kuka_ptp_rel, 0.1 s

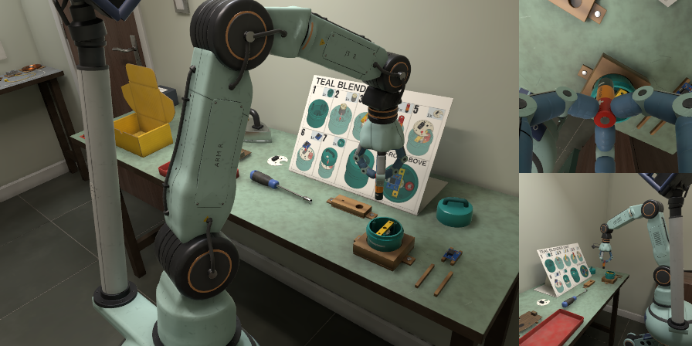R joints 16 4 104 4 61 72, 405 -107 156, 0 1 -100, 1 -100 -1, 14, tips 0 -15 132, 13 6 132, -13 7 132. Torso joints 146. Base. Camera -364 -526 687, 60 63 -50, 68 -73 -10

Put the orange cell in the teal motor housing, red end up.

PTP_REL {A1 2.42, A2 -0.29, A3 1.30, A4 0.51, A5 -0.83, A6 -2.70}
GRIP(0.0)
